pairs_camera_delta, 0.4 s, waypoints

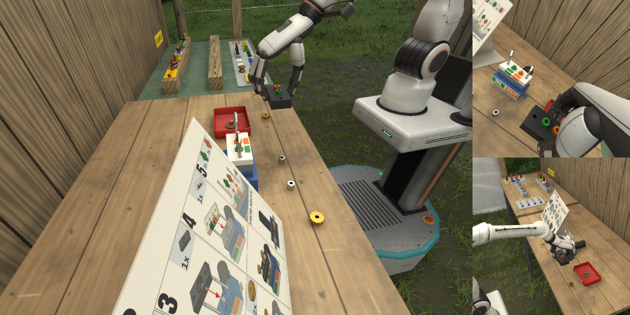R 119 -190 684, 6 78 63, -99 12 -5, 50, tips 22 30 176, 30 103 178, 5 102 178, -17 101 173, -39 100 155. Camera 439, -6 -78 -63

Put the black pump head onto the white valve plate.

position x=-85 y=+39 z=-137 rotation rx=+0.1 ry=-0.8 rz=-0.8 grip=-14 thumb thumb_x=+0 thumb_y=+22 thumb_z=-5 index index_x=+0 index_y=-11 index_z=-2 middle middle_x=+0 middle_y=-8 middle_z=-2 ring ring_x=+0 ring_y=-3 ring_z=-1 little little_x=+0 little_y=+0 little_z=+0
